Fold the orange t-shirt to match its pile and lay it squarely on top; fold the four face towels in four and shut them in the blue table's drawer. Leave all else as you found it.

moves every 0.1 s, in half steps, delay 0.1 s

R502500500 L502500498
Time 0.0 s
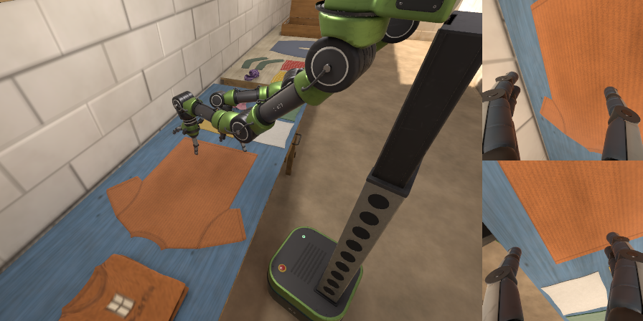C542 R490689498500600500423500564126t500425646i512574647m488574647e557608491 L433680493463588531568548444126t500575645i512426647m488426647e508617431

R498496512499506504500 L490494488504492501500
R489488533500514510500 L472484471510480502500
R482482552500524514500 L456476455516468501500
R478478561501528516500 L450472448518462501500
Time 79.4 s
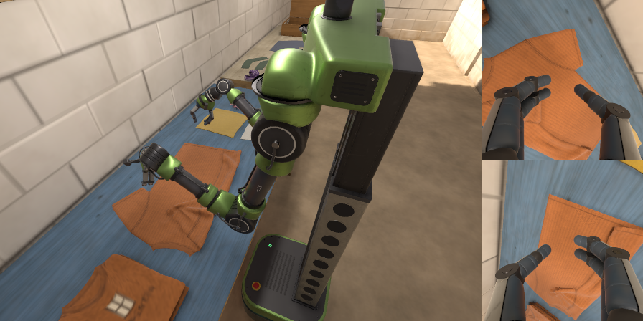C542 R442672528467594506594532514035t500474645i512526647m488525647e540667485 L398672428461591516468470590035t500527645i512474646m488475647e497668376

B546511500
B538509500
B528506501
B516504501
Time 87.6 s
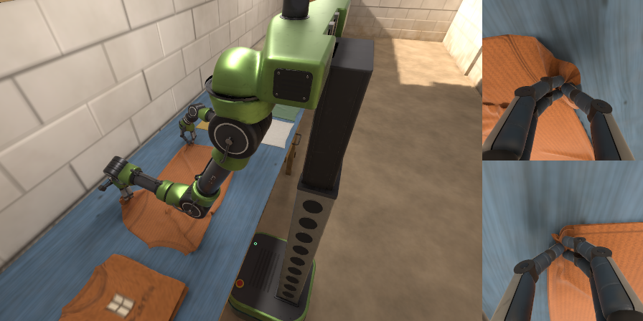C542 R422718545493600502597508479000t500494646i512507647m488506647e516664491 L372708433495600502433495574000t500506646i512494647m488495648e467663385

R517490497503498509500 L544460489501500504500
R517490497502498510500 L544460489501500504500
R517490497502498510500 L545464487503500507500
R515490496502496510500 L545466485503502507500
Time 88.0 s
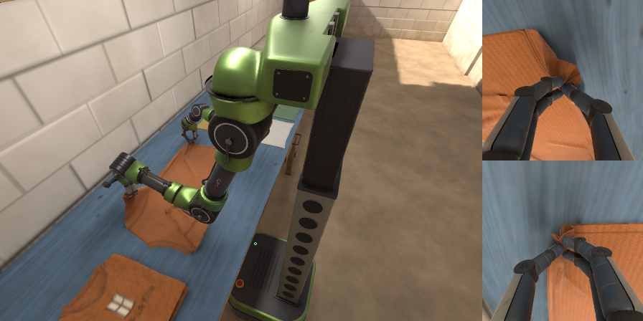C542 R425716544487599503597513480000t500494646i512507647m488506647e520666489 L379700431492600503433492574000t500506646i512494647m488495648e474666382

R515490494502496510500 L547468485503504507500
R517490495504498511500 L547468487501504506500
R517492495504498511500 L547470487501504506500
R519492497504498511500 L547470487503502507500
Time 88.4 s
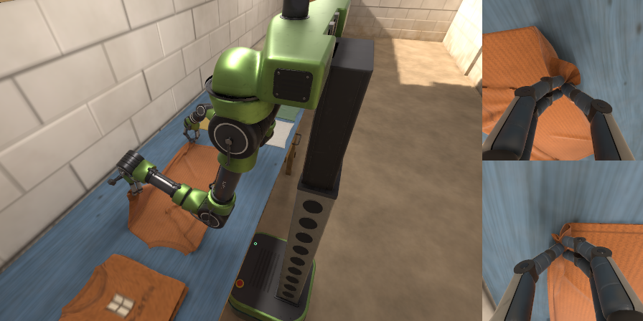C542 R427714544481598505596520482000t500494646i512507647m488506647e525668486 L387694428488599505434488575000t500506646i512494647m488495648e481668379

R517492497502498512500 L547468485503504509500
R517492497502498512500 L547468485503504507500
R517490495502498510500 L547468485503504507500
R517492495504498511500 L545470487503502507500
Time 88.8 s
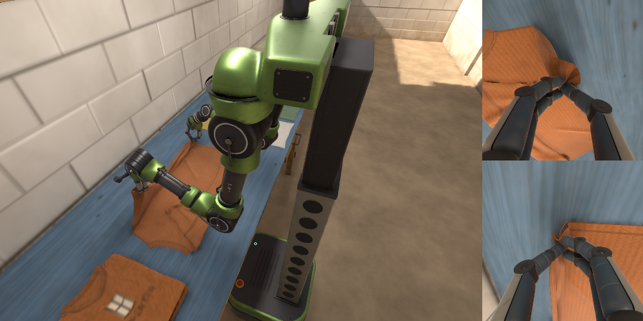C542 R429713543474596507595527484000t500494646i512507647m488506647e529669484 L395689426483598507437484576000t500506646i512494647m488495648e489670376

L532480491
hold
R502498500
hold
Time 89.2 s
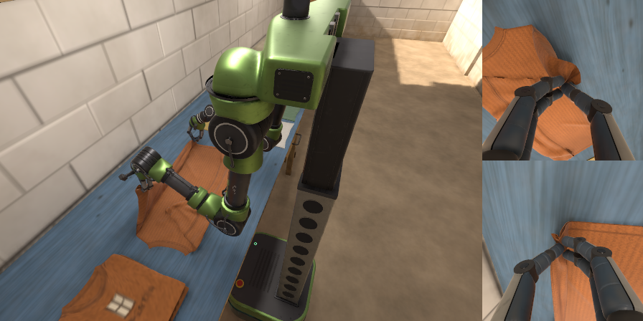C542 R431712543470595508594531485000t500494646i512507647m488506647e532669482 L399685425481598508438481576000t500506646i512494647m488495648e492670374

hold
hold
hold
hold
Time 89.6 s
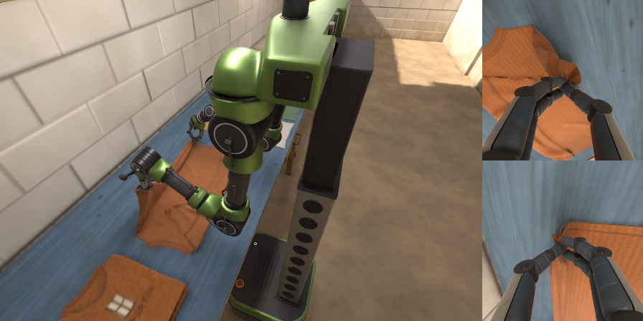C542 R431711543470595508594531485000t500494646i512507647m488506647e532669482 L399685425481598508438482576000t500506646i512494647m488495648e492670374

hold
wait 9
R507504497501498504500 L519512495502502502500
R513506496501498506500 L534524491501502504500
R519508495503498509500 L549532487501500506500
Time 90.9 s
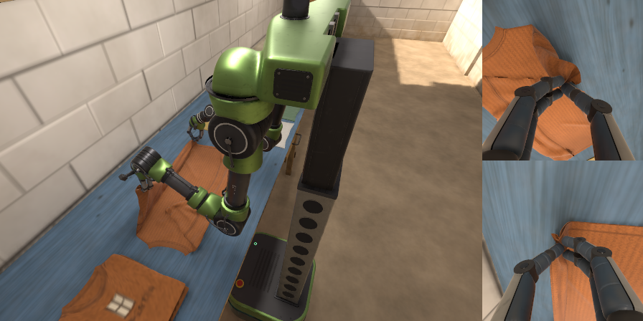C542 R431712543469595508594532485000t500494646i512507647m488506647e533670481 L401686425481598508438481576000t500506646i512494647m488495648e495671373

R519506495502498510500 L551532486503500509500
R519506495504498511500 L551534486503500509500
R517508495504498511500 L549534485503500507500
R517508495504498511500 L549536485503500507500
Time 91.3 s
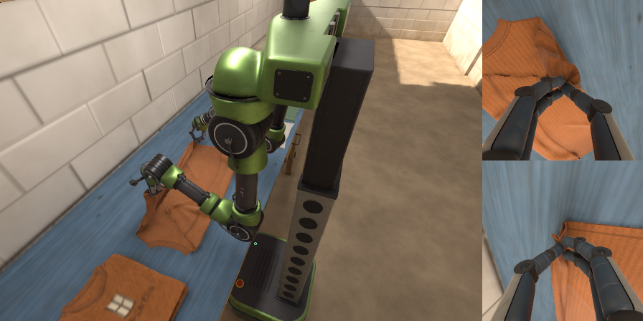C542 R434713542464593509592537487000t500494646i512507647m488506647e537670478 L409692422476597510439477576000t500506646i512494647m488495648e507671367

R517508495502498510500 L551534486503500507500
R519508495502498510500 L551536486503500507500
R519508495503498509500 L551534488503500507500
R519510495505498509500 L549536487503500507500
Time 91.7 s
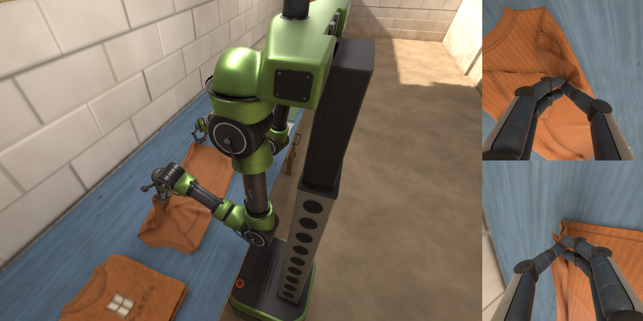C542 R437714541458590510589543489000t500494646i512507647m488506647e541671475 L417698420473596511440474575000t500506646i512494647m488495648e519669361

R517510495504498511500 L549540487503500507500
R517514495504498511500 L547542487503500507500
R519514493504498511500 L547542487503500509500
R519514495504500511500 L549542487505500509500
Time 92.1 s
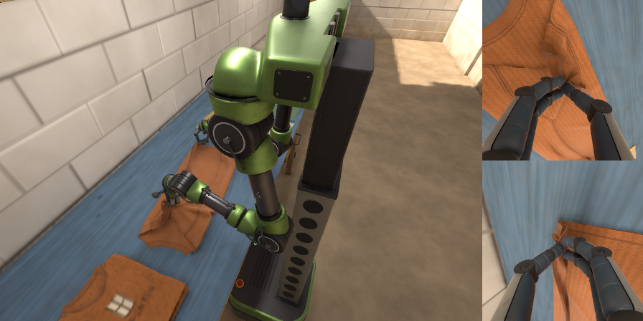C542 R440715540452587512587549491000t500494646i512507647m488506647e544671472 L425704418469594513441470575000t500506646i512494647m488495648e529665355

R519514495502500512500 L549542487505500509500
R519514495502498512500 L549544485505500509500
R519514495502498510500 L547542487503500509500
R519516495505498509500 L545540487503500507500
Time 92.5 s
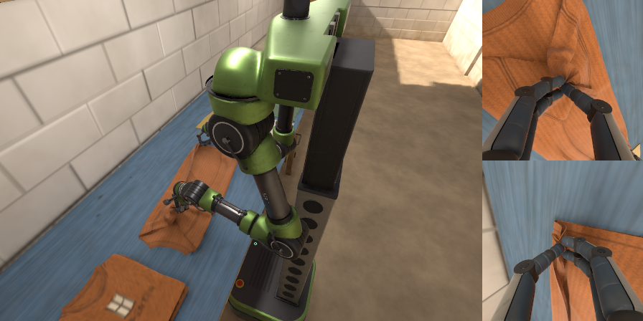C542 R443717540446583513583555493000t500494646i512507647m488506647e547671469 L433711416464592515443465574000t500506646i512494647m488495648e537661347

R519514495505500509500 L540534488503500507500
R521516495505498509500 L540532488
R521516495503498509500 L536530489501500504500
L527520494501500504500
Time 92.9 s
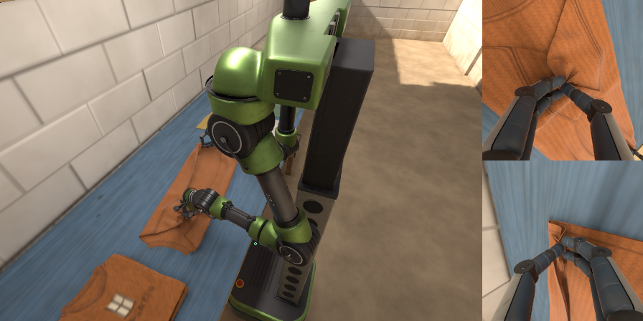C542 R446720539442580515580559495000t500494646i512507647m488506647e549671466 L440717414461591516444462574000t500506646i512494647m488495648e541657341

R507508497
R502504498502500500500
L500504500
hold
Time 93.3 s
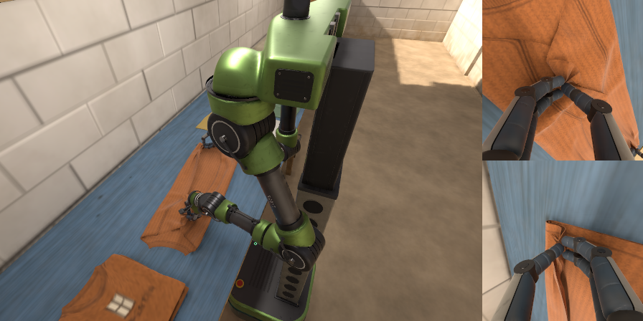C542 R447721538440579515579561496000t500494646i512507647m488506647e550670465 L443718413459590517445461574000t500506646i512494647m488495648e541656339

hold
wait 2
R506502501 L503500496
R512502500 L505500495
R518502501 L507502493
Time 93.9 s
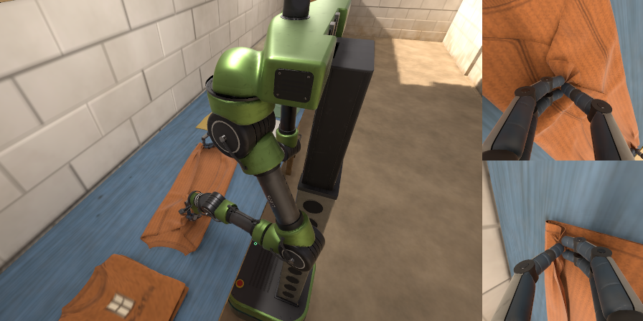C542 R448721538440579515579561496000t500494646i512507647m488506647e550670465 L443719413459590517444461573000t500506646i512494647m488495648e542656339

R518500499 L507502495
R512500500
L502502498
R502502500
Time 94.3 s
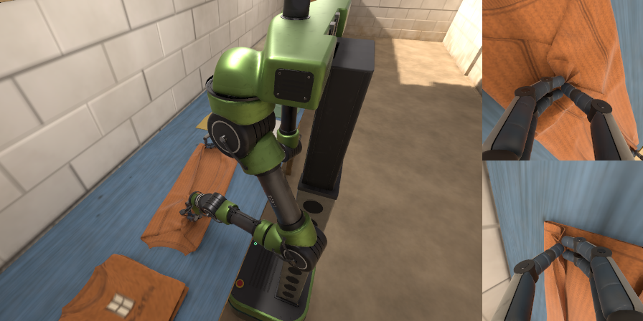C542 R450720538440579516579561496000t500494646i512507647m488506647e551670464 L444718412459590517445461573000t500506646i512494647m488495648e542655338

hold
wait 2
R502502498497500493500t500511494i500491496m500493497 L504502499499500496500t500490495i500508496m500510495
R504502499496500487500t500501497i500500498m500502499 L507502497497500491500t500500497i500499498m500500497
R507500497497500483500t500488499i500510499m500511500 L507500497496500489500t500512499i500489499m500488498
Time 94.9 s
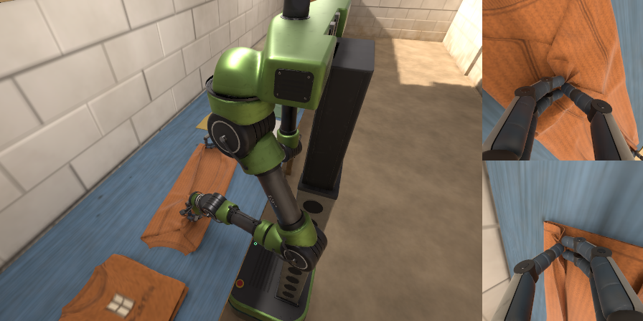C542 R451721538442580515580559495000t500494646i512507647m488506647e551670464 L444719412460590516444462574000t500506646i512494647m488495648e542656339

R509500497495500481500t500485500i500514500m500515501 L507500497496500489500t500515500i500485500m500485499
R509500497495500481500t500485501i500513501m500513501 L507500497496500489500t500514501m500485500
R509500497495500481500t500492500m500507500 L507502497496500489500m500492500
R513502496495500479500t500497500i500503500 L511502496496502489500t500502500m500497500
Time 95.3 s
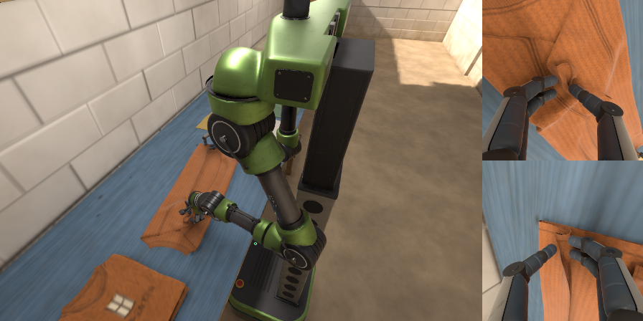C542 R452721538451586512586550494024t500479646i512520647m488520647e550670465 L445718411466593514442468575023t500521645i512480647m488480646e542656340

R519502493496500477500 L513502494494502487500
R525500494494500477500 L517500493494502485500
R528502492494500475500 L518500491492502485500
R526500492494500475500 L518500491492502485500
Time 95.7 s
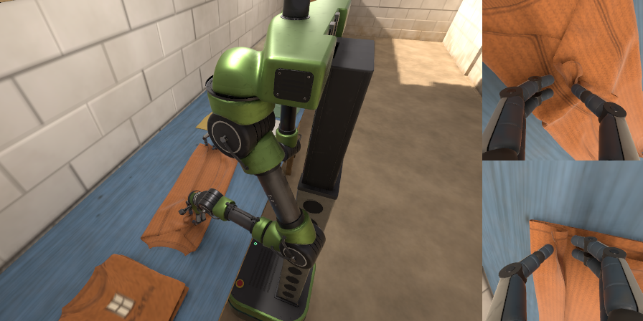C542 R456721537463592510592538493027t500477646i512521647m488521647e550670466 L448718410474596511440475576026t500522645i512479647m488479646e542657341

R526502492494500475500 L516502490492502485500
R526500492494500475500 L515502492494502485500
R526502492494500475500 L516502490494502485500
R526502492494500475500 L518502491494502485500
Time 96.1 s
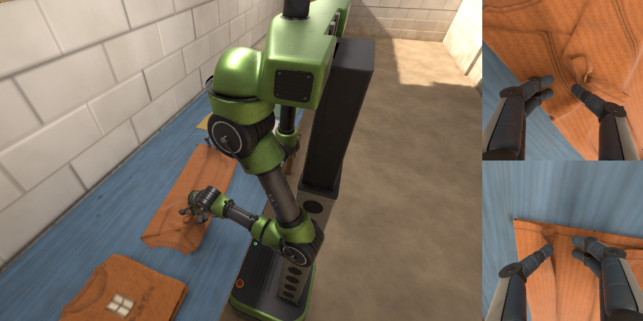C542 R461721535477597506597523492027t500477646i512521647m488521647e549671467 L451719409483598507439483578026t500522645i512479647m488479646e542657343

R523498494494500477500 L515498492494502487500
R517478493496498485500 L507478497495504491500
R511458492499494494500 L496456501497506495500
R508442489502492502500 L487440504498506498500
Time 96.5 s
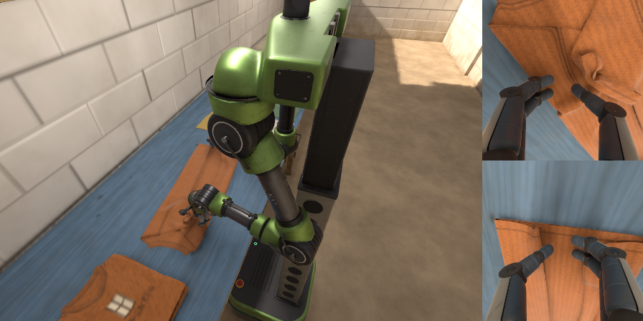C542 R464719534489599503599512491027t500477646i512521647m488521647e548671468 L453716408490599505440490579026t500522645i512479647m488479646e541658344

R504436488503490505500 L483434507498506500500
R490432484505484509500 L466434513499512506500
R475432480508478511500 L447434518500520512500
R461430478510474512500 L434436522499524516500
